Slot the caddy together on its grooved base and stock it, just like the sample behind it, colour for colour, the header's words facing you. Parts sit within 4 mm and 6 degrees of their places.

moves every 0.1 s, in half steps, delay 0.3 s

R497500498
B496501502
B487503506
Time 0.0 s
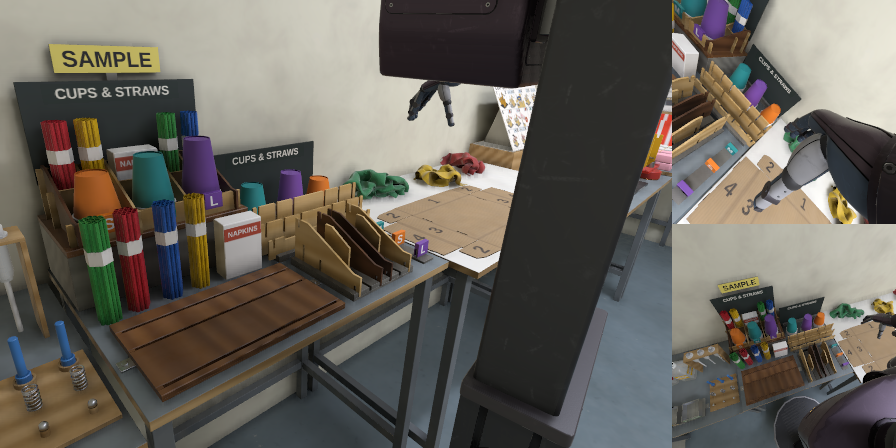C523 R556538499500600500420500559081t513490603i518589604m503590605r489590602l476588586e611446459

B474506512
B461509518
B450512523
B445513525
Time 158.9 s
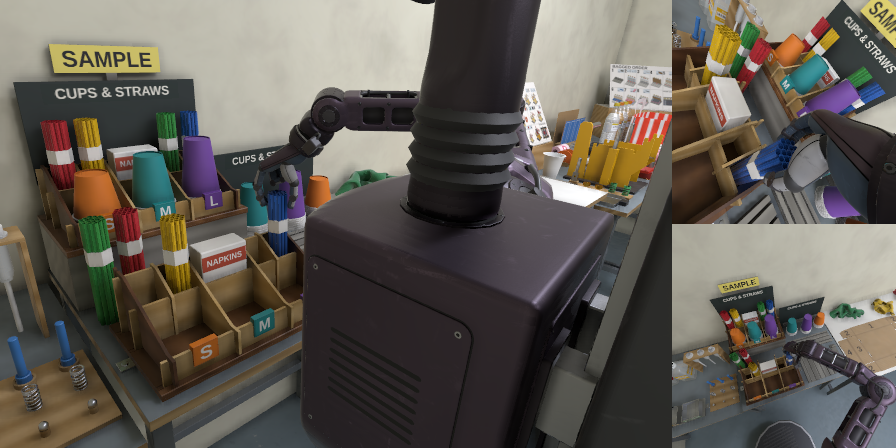C523 R475571441501600501404500527050t512507605i520569606m505569606r491535548l481535544e563525424

R499498497l501499502
R499496497r500500502l501499503
hold
R499492497
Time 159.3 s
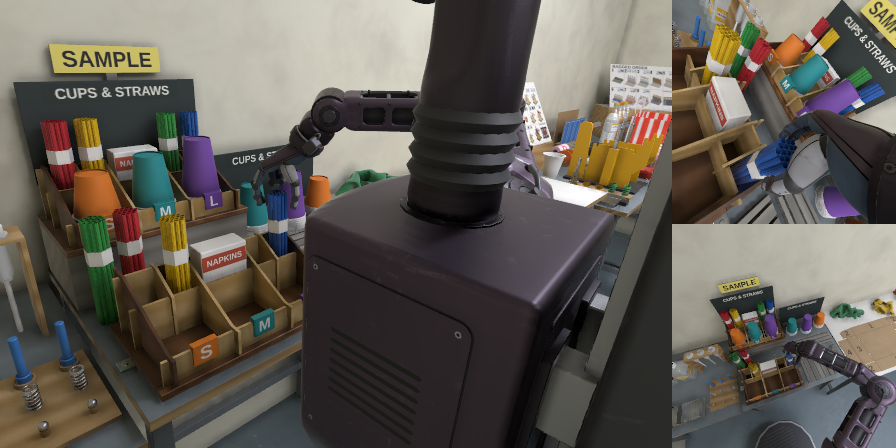C523 R475571441501600501404500527053t512506604i520572606m505572605r491534554l482533547e563525424

R499476497r500499501l500500501
R497456497
R486446492
R472448483
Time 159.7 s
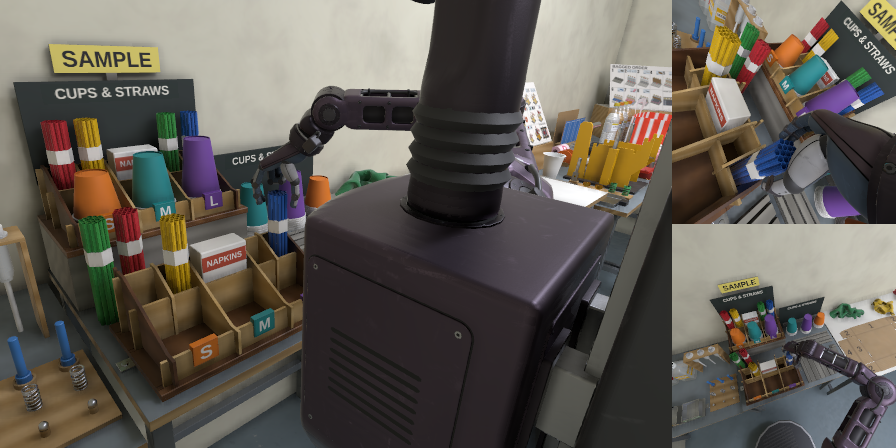C523 R475569441501600501404500527053t512506604i520572606m505572605r491534555l482533549e563525424

R445460471
R421472461e428460499
R403484457e412460496
R396494458499500502500e407470493
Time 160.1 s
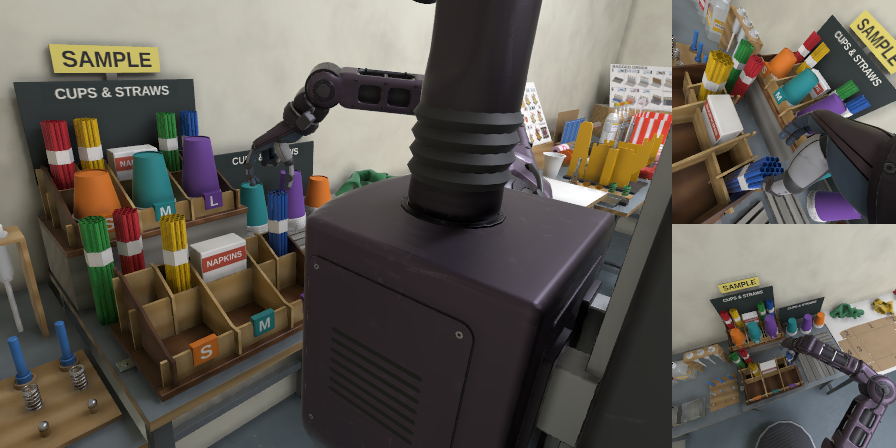C523 R467558437501600501404500527053t512506604i520572606m505572605r491533556l482533550e557520423

R394506462e401482491
R397514465499500502500e403492487
R398520463e401498482
R399522462e403504477
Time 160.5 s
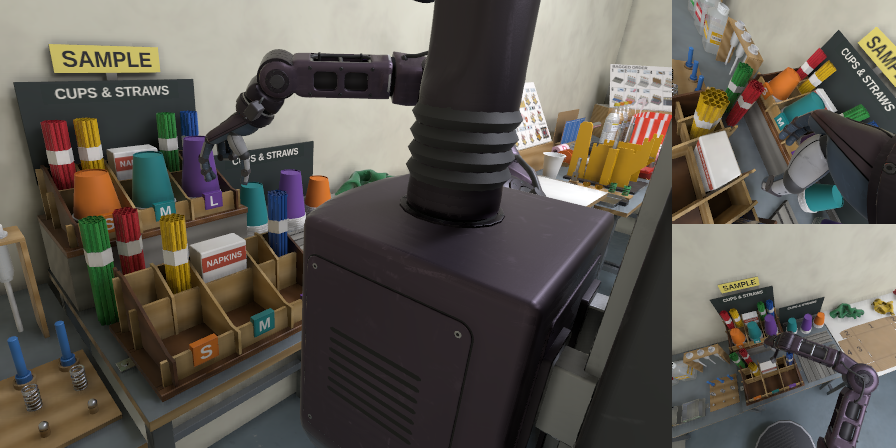C523 R446558429501600500404500527053t512506604i520572606m505572605r491533556l482533550e538513422

R400522460e401510471
R402520459499500502500e405514467
R416516463
R437512470
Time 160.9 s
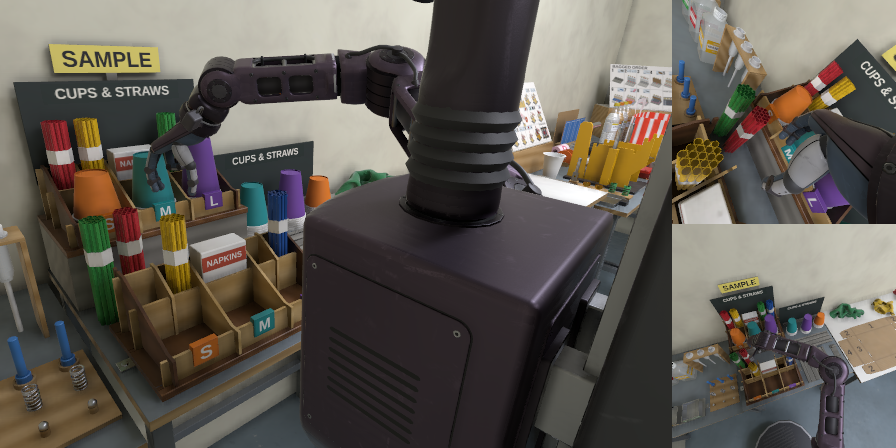C523 R425562422501600500404501527053t512506604i520572606m505572605r491533556l482533550e517513418

R464506482
hold
hold
hold
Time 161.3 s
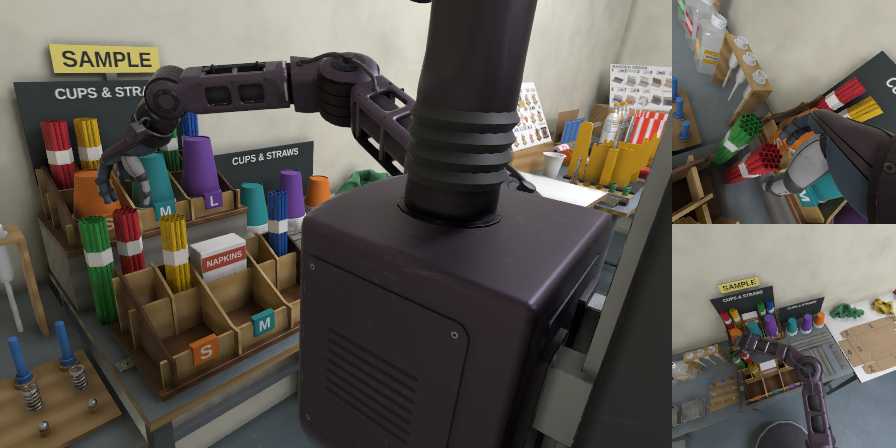C523 R414565417500600499404500527053t512506604i520572606m505572605r491533556l482533550e504516412

hold
R501516498502500501500t500505500i500496500m500495500
R501532498
R501542498t500505500i500496500m500495500
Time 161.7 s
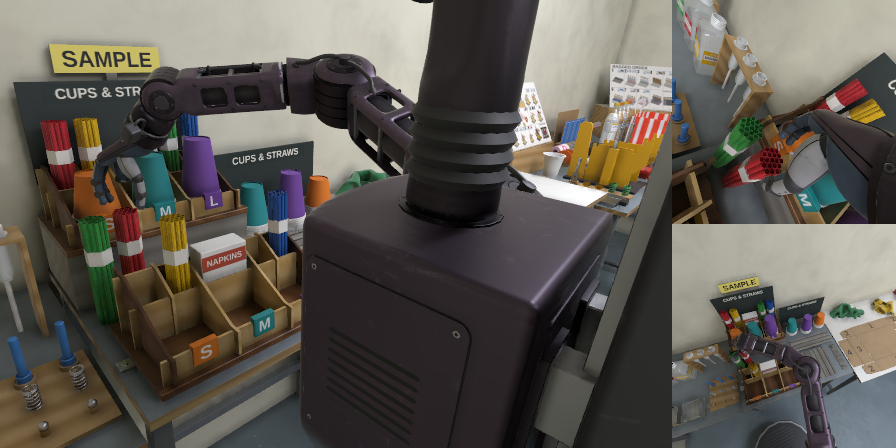C523 R414565417500600500404500527053t512506604i520572606m505572605r491533556l482533550e504516412

R500538496t500504500i500495500m500495500
R500524496t500504500i500495500m500495500
Rt500504500i500495500m500494500
Rt500504500i500494500m500494500
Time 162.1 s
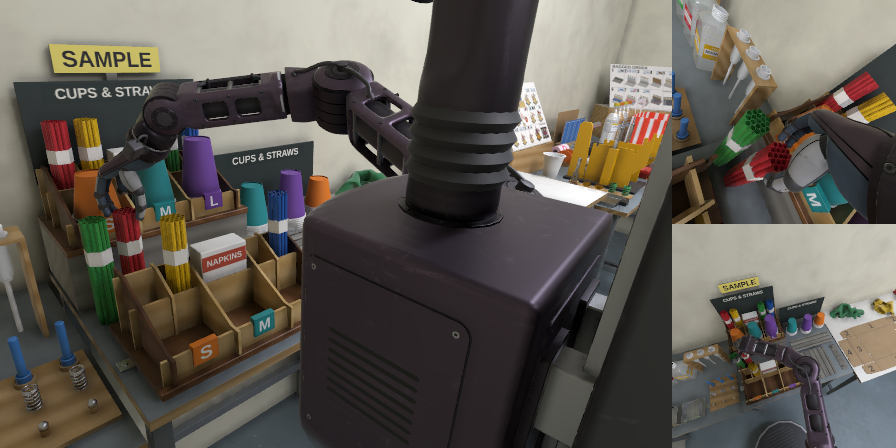C523 R414572417500600500404500527042t513512604i520567606m505565606r491533556l482533550e503520413

Rt500499500i500494500m500499500
Ri500494500
Rt500505499i500498499m500497499
Rt501512498i499498499m500495498r500500498l501501498
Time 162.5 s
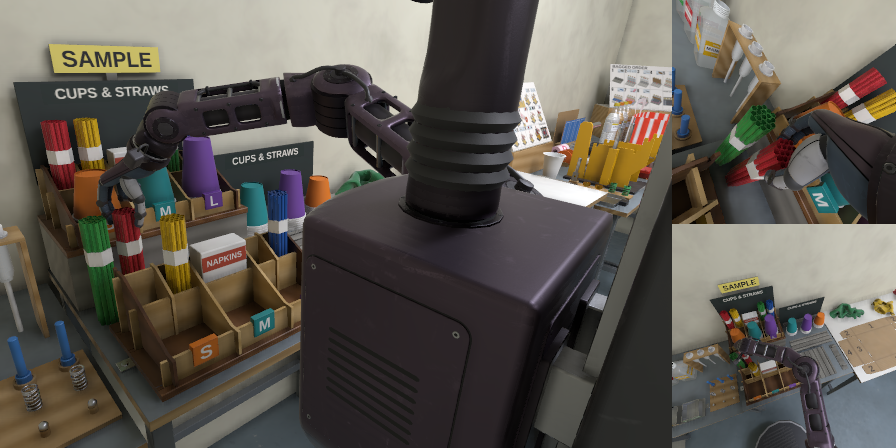C523 R414573417500600500404500527035t513513605i520561606m505561606r491533556l482533550e503520413

R501494498t501508499i499500499m500497499
R501486498i499498500r500500497
R502464496m500496499l500500498
R502434496t500507499i500496499r500500498e505466489
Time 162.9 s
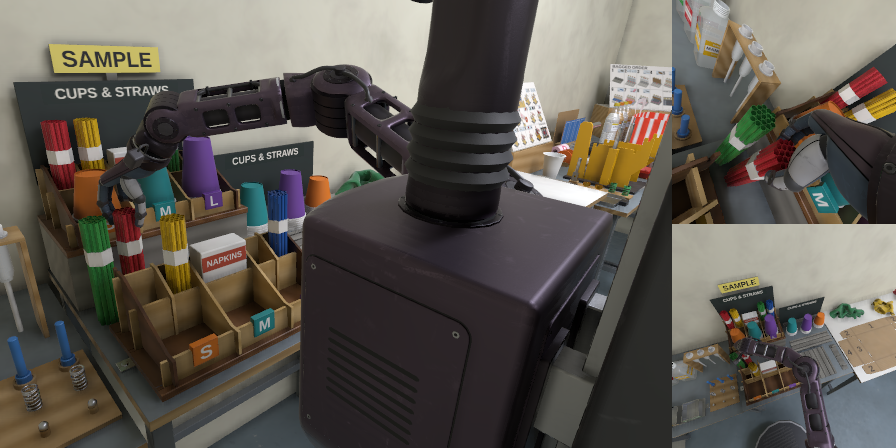C523 R414573417500600500404500527034t513514604i520561605m505560605r491534554l482533548e503520413

R503408493r500500498l500500498
R507392485r500501498
R516394474t500508499r500501498l500501498
R526408461
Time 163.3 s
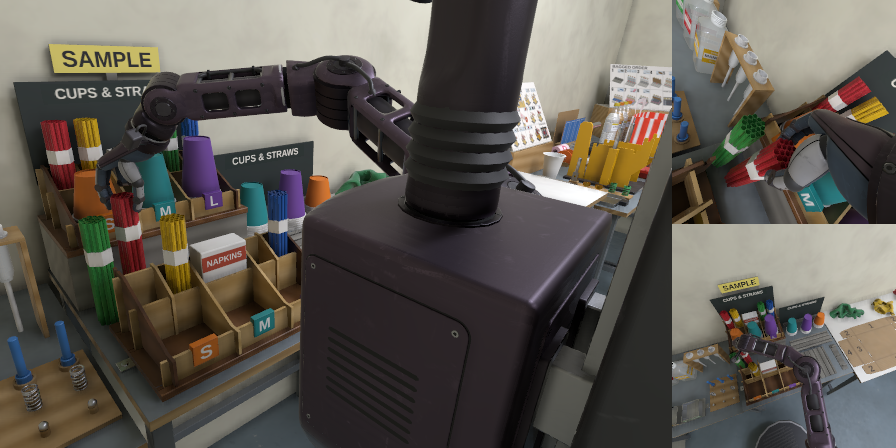C523 R414559416500600500404499527034t513514604i520560605m505560605r491533551l482533546e504514411

R538430445r500501498e534448489
R547454429e542450490
R550480426t500509499m500495499e542460495
R545506434t501510499r500501499l500500499
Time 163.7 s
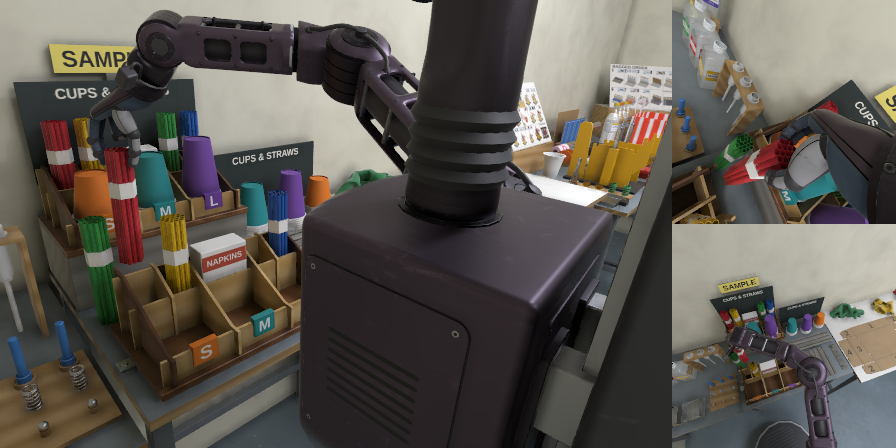C523 R419543410499600500404499527034t513514604i520560605m505560605r491535549l482534544e509505409

R532514453i499496500
R514510473500500500500r500501499l500501499
Rt500509499
R499500497
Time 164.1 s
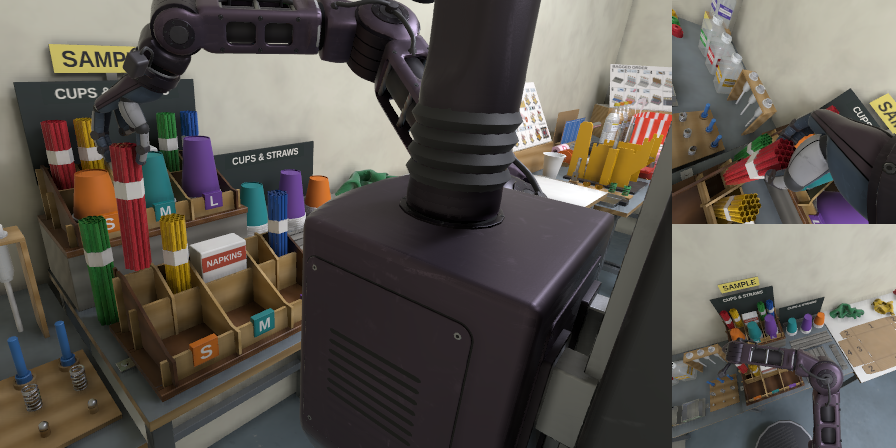C523 R428542396499600501404499527033t513515604i520561605m505560606r492536548l482534543e516499408

hold
R501500498
R502508496
R503520497501500498500
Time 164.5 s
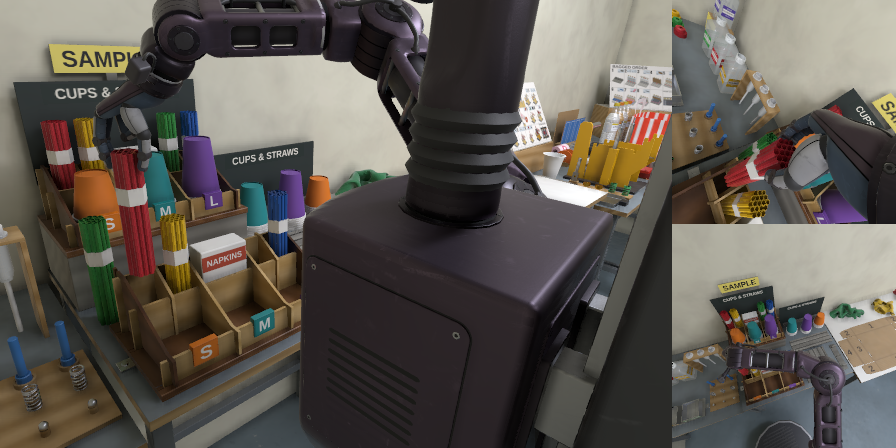C523 R428542396499600501404499527033t513515605i520561606m505560606r492536548l481535543e516498408

R501542498
R499560497
R499574497e491518509
R500580496
